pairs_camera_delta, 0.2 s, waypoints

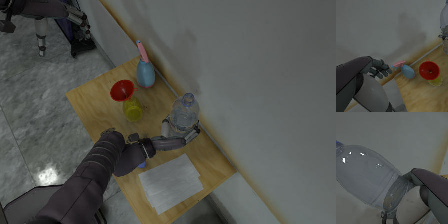R 55 3 744, 43 -81 40, 90 40 -16, 31, tips 16 23 138, 20 69 138, 4 68 137, -12 74 136, -28 88 120. L -291 -194 645, -3 44 90, -82 51 -27, 114, tips 15 24 137, 21 -109 141, 4 -109 141, -13 -110 136, -28 -111 118. Camera 870, 3 -44 -90

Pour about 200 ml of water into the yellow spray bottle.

R: position x=+0 y=-1 z=-3 rotation rx=-0.9 ry=-0.2 rz=-0.6 grip=-16 thumb thumb_x=+1 thumb_y=+21 thumb_z=-5 index index_x=+0 index_y=-9 index_z=-1 middle middle_x=+0 middle_y=+0 middle_z=+0 ring ring_x=+0 ring_y=+0 ring_z=+0 little little_x=+1 little_y=-6 little_z=+1 | L: position x=+0 y=+0 z=+0 rotation rx=+0.1 ry=+0.0 rz=+0.0
